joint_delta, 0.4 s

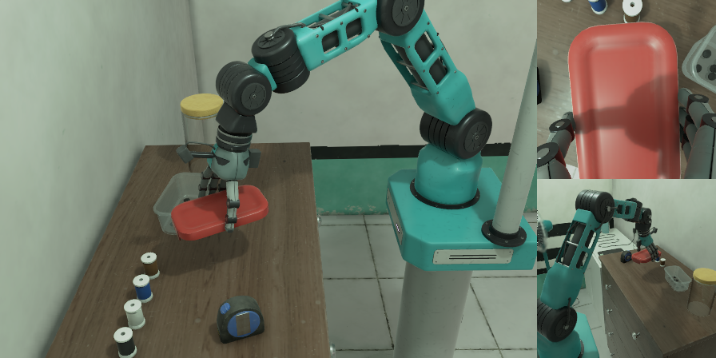R joints -32 32 83 3 50 96, 522 299 1072, 23 10 -97, 39 -92 0, 93, tips 0 -55 123, 19 53 124, 0 53 123, -19 53 123. Camera 400 1066 1607, 4 -85 -53, -100 -2 -3

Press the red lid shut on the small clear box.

R607505496391493318486t500514503i500492501m500491501r500492501
